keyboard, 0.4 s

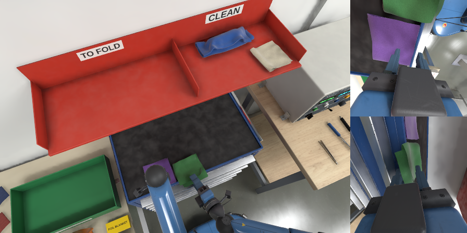R 65 977 162, -48 36 80, -19 -93 31, 36. L -83 948 141, -1 100 3, 37 4 -93, 44. Base. Camera 991, -2 90 44, 100 2 0

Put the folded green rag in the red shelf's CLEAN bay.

R> a13 f1 s4 i1 j1
